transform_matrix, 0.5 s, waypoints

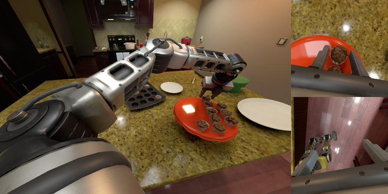R 300 -356 396, 0 0 -100, 0 -100 0, 110. L 637 178 136, 30 22 -93, 58 -81 -1, 50. Base. Head 49 35. Camera 97 67 440, 53 62 -58, 76 -65 0
right matrix: 1.000 0.000 0.000 0.300 0.000 -1.000 0.000 -0.356 0.000 0.000 -1.000 0.396; gripper: 0.110
left matrix: 0.754 0.582 0.304 0.637 0.537 -0.813 0.224 0.178 0.377 -0.006 -0.926 0.136; gripper: 0.050
base: 0.000 0.000 0.000
head: 0.861 0.619

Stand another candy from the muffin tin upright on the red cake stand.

left matrix: 0.761 0.574 0.302 0.611 0.533 -0.819 0.215 0.228 0.371 -0.003 -0.929 0.178
